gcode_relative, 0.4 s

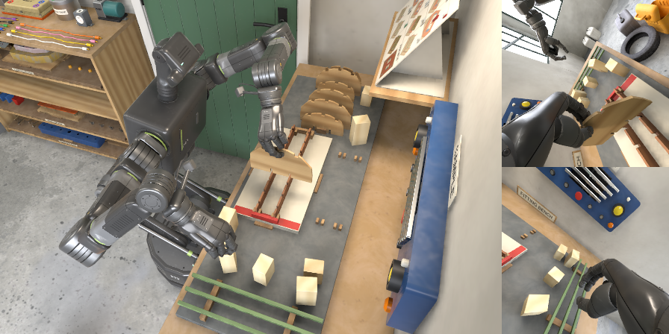R 455 -440 241, 3 0 -100, 100 0 3, 16, tips 15 32 124, 24 62 125, 7 62 125, -10 40 66, -21 39 60. L 483 -95 225, 42 1 -91, 0 100 1, 2, tips 15 -38 124, 24 -54 126, 7 -55 125, -10 -43 56, -22 -42 51. Base. Camera 755 -819 1071, -30 58 -76, 92 37 -8

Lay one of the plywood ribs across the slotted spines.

T1 G91 G1 X-0.3 Y-0.3 Z0.0 A0.0 B0.0 C0.0 S15.2
T2 G91 G1 X-8.1 Y-75.8 Z-17.5 A0.0 B0.0 C0.0 S0.0
